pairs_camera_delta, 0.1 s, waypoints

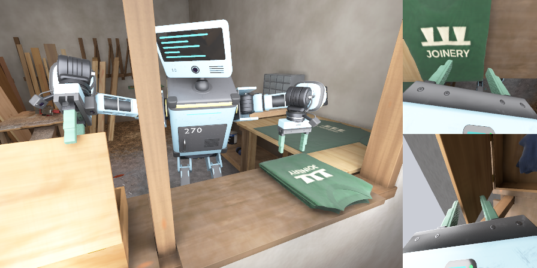R -274 21 428, 26 88 -40, -23 45 86, 47. L 360 58 787, 4 94 34, -99 8 -10, 78. Base. Camera 477, -3 -94 -34

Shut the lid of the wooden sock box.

R: position x=-9 y=+0 z=+30 rotation rx=+1.1 ry=+0.0 rz=+0.0 | L: position x=+0 y=+0 z=+0 rotation rx=+0.1 ry=+0.1 rz=-0.6 | base forward=+0 left=+0 turn_left=+0.0
